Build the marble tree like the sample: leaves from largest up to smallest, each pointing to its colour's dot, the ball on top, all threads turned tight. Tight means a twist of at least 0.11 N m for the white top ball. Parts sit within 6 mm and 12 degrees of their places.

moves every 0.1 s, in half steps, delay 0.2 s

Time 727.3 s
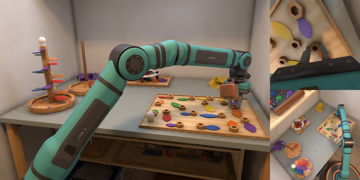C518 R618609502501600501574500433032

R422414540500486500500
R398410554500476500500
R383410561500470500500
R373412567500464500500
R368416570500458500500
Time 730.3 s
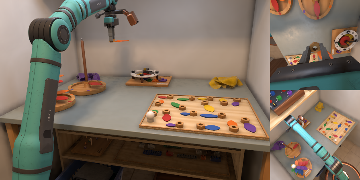C518 R462530586500600500513500599032

R357460575502458502500
R364468571502464500500
R375474565500470500500
R399486552500478500500
R422494538500486502500
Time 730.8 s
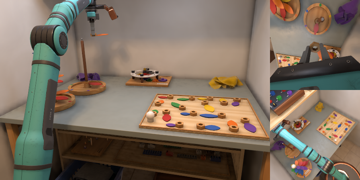C518 R432522601500600500482500598032

R452500524
R473500511
R489500504
hold
hold
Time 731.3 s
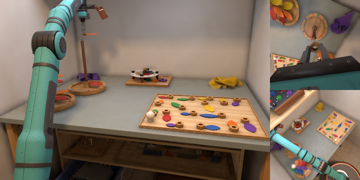C518 R419521609500600500474500597032

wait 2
R500498498500498500500
R493504494
R478514489
R470524485502498498500
R476532487
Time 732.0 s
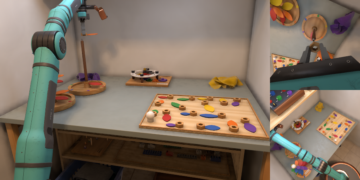C518 R418522609500600500473500596032

R489538494
R498538498500500500500
R502540498
R501542496
R501544496498500510500
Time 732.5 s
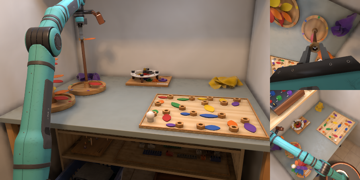C518 R415529607500600500473500596032

R498548498494500527500
R498548498488500545500
R498548498486500556500
R501546496483500560500
R499550496483500560500
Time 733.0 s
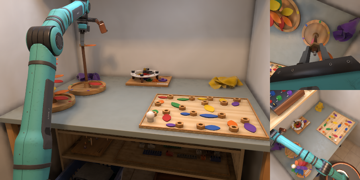C518 R414539607485599496473500596032

R498564498483500558500
R498582498485500558500
R498602498487500548500
R500616498491500531500
R500626498
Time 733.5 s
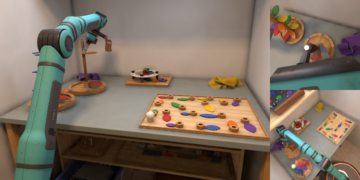C518 R414553607446583485473500596032

R499630496
R498630498
R498630498
R500616498
R500590498
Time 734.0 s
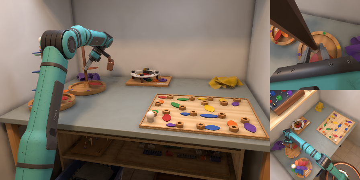C518 R414580607438577483473500596032

R500556498
R500528498
R500512498500500500510
R500502498
hold
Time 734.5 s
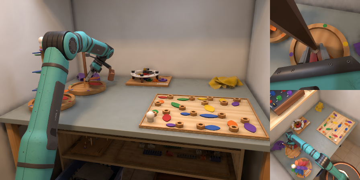C518 R414595607438577483473500596032

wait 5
R501498496
hold
hold
hold
R516480503
R536464506
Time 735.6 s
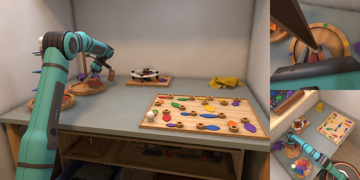C518 R414596607438577483473500596042

R569452494502496498500
R597454478503490497500
R622464455504480493500
R638476438504472491500
R647488425505466487500
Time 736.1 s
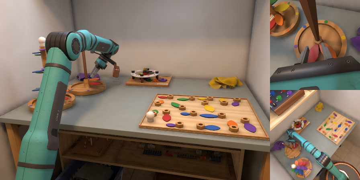C518 R426589606440578482470499595042

R648494420505460487500
R649496418507456485500
R647498415510452484500
R649500416512448484500
R647500415512446482500
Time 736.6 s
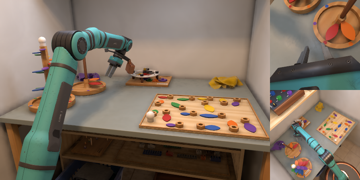C518 R456587591453583471447499584042

R649502418514444485500
R649504418516442485500
R649504418517440485500
R647504417519440486500
R647506417519440488500
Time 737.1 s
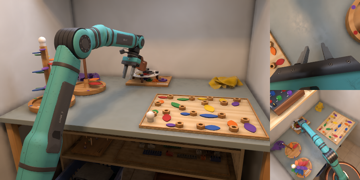C518 R487588574474590466419498558042

R646506419521438490500
R646508421522438492500
R644508421522438492500
R644508421522440494500
R642508420521442496500
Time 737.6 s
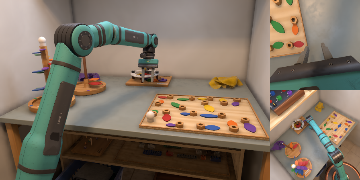C518 R518589558493596473402498518042

R642512422520444500500
R640512422520448500500
R638512421518450502500
R636512421518452502500
R636516421516456503500
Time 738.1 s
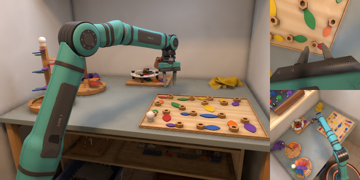C518 R548592542502599488403499478042

R634520420513460505500
R625522425511466504500
R613522430507472504500
R590524444504480501500
R567524457502486500500
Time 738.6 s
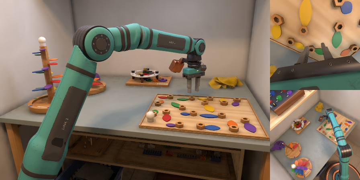C518 R576597526500600499414499450042

R538520475
R517512487
hold
hold
R498498498
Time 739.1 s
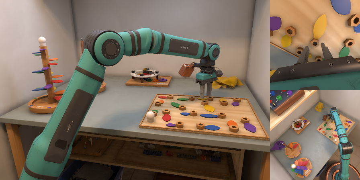C518 R587601519499600500418499443042

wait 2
R498518498500502498500
R496538499
R496546499500502498500
R496536499
R498518498
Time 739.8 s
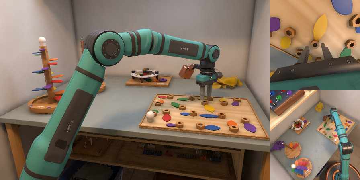C518 R587604519500600500418500443042

R498504498500502500488
hold
hold
hold
hold
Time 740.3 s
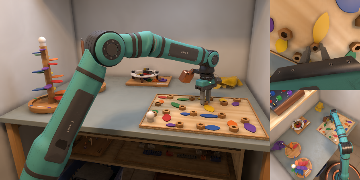C518 R587609519500600500417500444031

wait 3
R496496499
hold
hold
R489476504
R479452512500500498500
R454426525500508498500
R431410536500516498500
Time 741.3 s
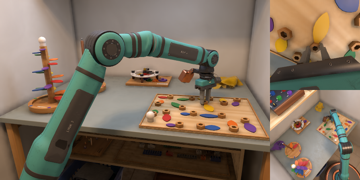C518 R586608519500600500417500444032

R406404547500530500500
R392402554500540500500
R383406561500550500500
R378408564500556500500
R373412565502562500500
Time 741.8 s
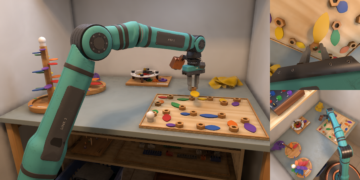C518 R570590528501600500408501460032

R372416564502564500500
R371418566502570500500
R371420566500572500500
R371422568500576500500
R369424568500578500500
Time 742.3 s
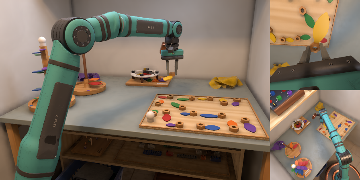C518 R544573542501600500400501505032

R369424568502582500500
R367426567502584500500
R367428567502584500500
R367430567500584500500
R367432567500584500500
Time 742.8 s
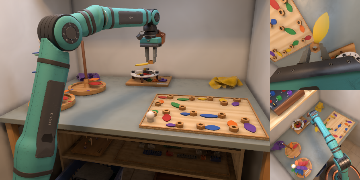C518 R517558556501600499419501559032

R366432569500586500500
R364434569500586500500
R364434569500584502500
R364436571502582502500
R364438571502580502500
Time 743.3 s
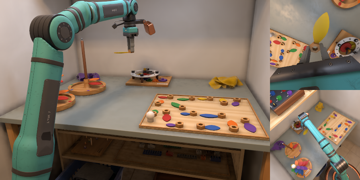C518 R490544571501600499468501595032

R362440570500576500500
R362442570500574500500
R362444572500570500500
R362446572500566502500
R360450572500562502500
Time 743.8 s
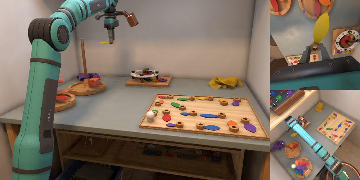C518 R462532586500600499523501597032

R362454570500556502500
R367462567502550502500
R378470562502540502500
R401482550500530502500
R424492539500520502500
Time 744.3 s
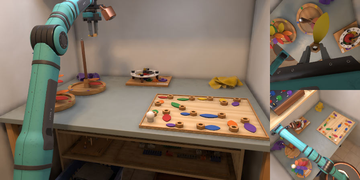C518 R433522601500600500561500579032

R454500523
R475500511
R489500502
hold
hold
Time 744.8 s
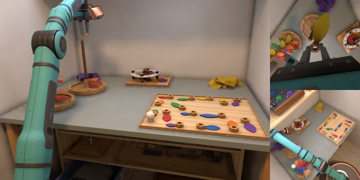C518 R421521607499600499570501571032

hold
hold
hold
R503498497
R505498497
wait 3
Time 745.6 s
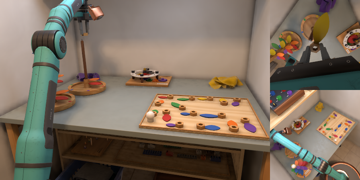C518 R420521607499600499570501572032

hold
R476508497500500498500
R458518497
R456530497
R474536496502500498500
R493538496
R500538498
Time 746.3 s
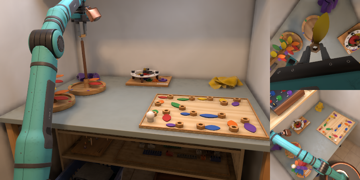C518 R415524607500600499570500572032

R500540498500500500500
R500542498502500502500
R500546498514500513500
R498546498527500526500
R500546498537500539500
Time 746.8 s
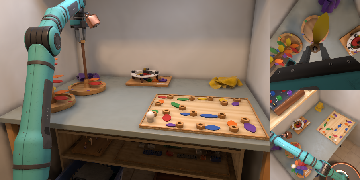C518 R415533608500600500570500572032

R500542498542502542500
R500548498544502544500
R498554498544502544500
R498572498544500544500
R500590498540500541500
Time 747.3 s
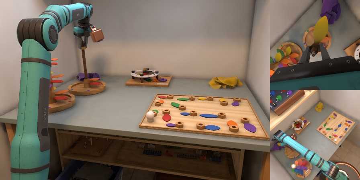C518 R414543608477595523570500571032

R500606498531500529500
R500612498
R500616498
R500616498
R501616496
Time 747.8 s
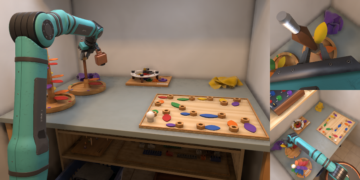C518 R414562608454577545570500571032

R501612496
R500592498
R500568498
R498538498
R498520498500500500510
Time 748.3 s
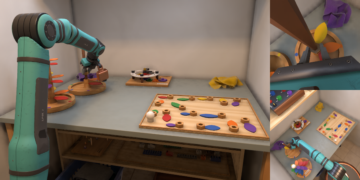C518 R414586608454577545570500571032

R498506498
hold
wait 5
R498496500
hold
hold
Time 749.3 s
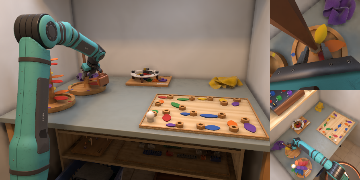C518 R414592608454577545570500571042

hold
hold
R516492481
R536486465
R566480441498504498500
R588480425497506495500
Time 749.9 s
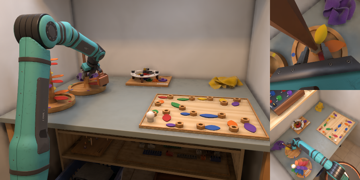C518 R414591608454577545570500571042

R611488411493512492500
R627492405490516492500
R634498402486522489500
R638498401484524488500
R638500401483526486500
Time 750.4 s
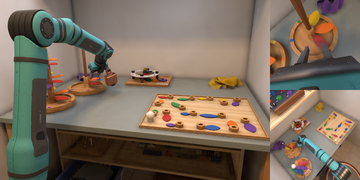C518 R433589593459579545574500567042

R640502401483528486500
R640504401479530485500
R640504401478532487500
R638504401476534487500
R640506401476536489500
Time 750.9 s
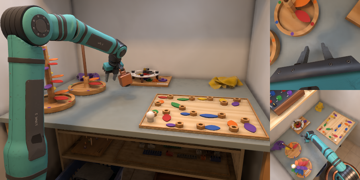C518 R461589573474587542585500553042

R638506399474536488500
R638506399473536490500
R638508399473534490500
R638508399473534492500
R638510399473534494500
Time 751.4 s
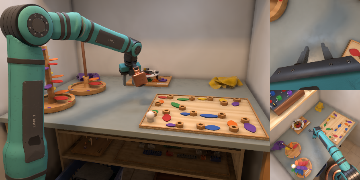C518 R490590553490595531595500530042

R637510399475532495500
R637512399476532497500
R637512399476530497500
R636514400478528497500
R634518402480524498500
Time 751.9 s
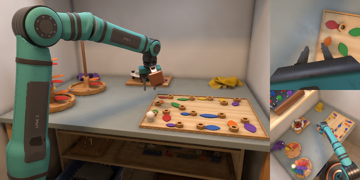C518 R519593532499599515600500508042

R624520408484522499500
R612524416486518499500
R590526434492514500500
R566526451
R539520472498504500500
